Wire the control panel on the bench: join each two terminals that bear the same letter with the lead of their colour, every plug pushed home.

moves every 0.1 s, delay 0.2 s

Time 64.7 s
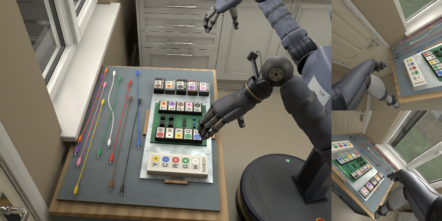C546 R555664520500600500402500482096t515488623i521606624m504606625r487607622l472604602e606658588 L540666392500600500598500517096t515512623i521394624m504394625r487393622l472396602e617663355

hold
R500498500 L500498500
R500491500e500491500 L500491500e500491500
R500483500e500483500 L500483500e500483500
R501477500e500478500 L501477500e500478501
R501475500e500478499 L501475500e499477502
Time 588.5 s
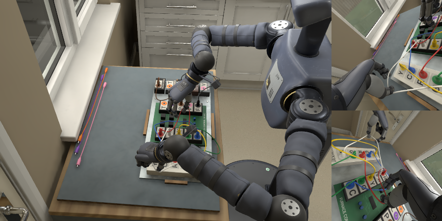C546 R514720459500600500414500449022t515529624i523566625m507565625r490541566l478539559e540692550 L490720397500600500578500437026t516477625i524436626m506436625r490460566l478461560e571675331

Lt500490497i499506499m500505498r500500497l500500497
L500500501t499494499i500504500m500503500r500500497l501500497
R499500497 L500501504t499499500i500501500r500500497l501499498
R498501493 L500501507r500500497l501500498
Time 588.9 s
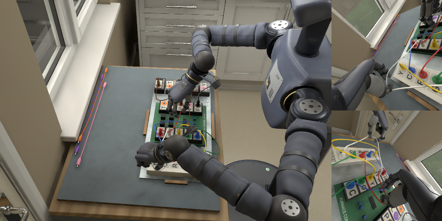C546 R514720459500600500414500449022t515528625i523566626m507566625r490541566l478539559e540692550 L490720397500600500578500437014t516468623i523440624m506439624r490460564l479461558e571675331

R497502490 L499501510l500500498
R497502487 L498502513t499501501i500500501r500499499l500500499
R497501486 L499502515t499502501r500499500l500499500
R497501486 L499502515r500499501l500500501
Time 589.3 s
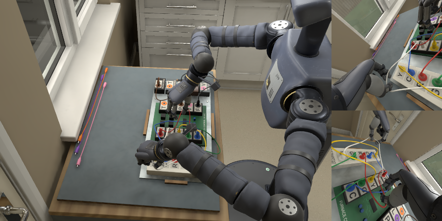C546 R514720456500600500414500449022t515528625i523565626m507566625r490541566l478539559e539692547 L490720399500600500578500437012t516467623i523441624m506440625r490460561l479460555e569675332

R497502487 L499502514t500503500i501494500m500494500r500500502l500500502
R498502486500499500500e496498489 L500502514499501499500m500494501
R500502486e496497488 L502502514t500502500m500496501r500500502l500500502
R502501486 L504501514500500500500r500500502
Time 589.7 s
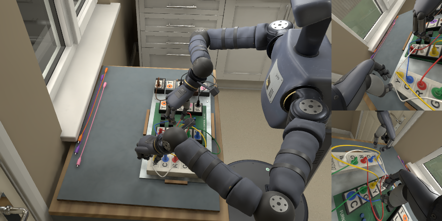C546 R512721450500600500414500449022t515528625i523565626m507566625r490541566l478539559e537692541 L489721406500600500578500437015t515470624i523440625m506439625r490459562l479460556e565676334

R504502487 L506502512r500500502l500500502
R504503488 L506503511r500500502
R503505492 L504505508
R501507496 L502506505r500501501l501500501
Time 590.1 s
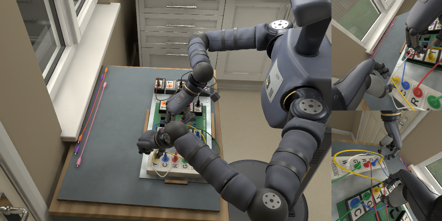C546 R513722444500600500414500448022t515528625i523565626m507566625r490541566l478539559e535692536 L491722411501600500577499437022t515472624i524435625m506435626r490459564l478460558e562676336

R501506498 L501506502
R501505499 L501505501l500501501
hold
hold
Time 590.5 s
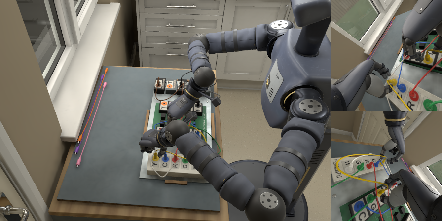C546 R513724441500600500414500448022t515528625i523565626m507566625r490541566l478539559e535693534 L492725414501600500577499437022t515472624i524435625m506435626r490460566l479460559e561677336

L500500500
hold
hold
R498500500 L499500499
R497500500t500505500i500495500m500496500 L498500499t500497500i500504500m500505500
